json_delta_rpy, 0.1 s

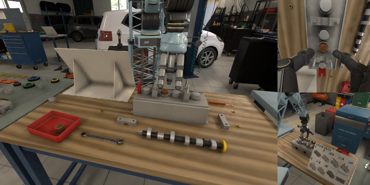R 710 -81 184, 0 0 -100, 92 -40 0, 48, tips 0 -37 175, 30 124 157, 0 34 178, -30 124 158. Base. Camera 1221 -312 394, -87 16 -47, 18 98 0

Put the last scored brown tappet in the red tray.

{"arm": {"position": {"x": -1.3, "y": -2.7, "z": -5.6}, "grip": 0.32}}
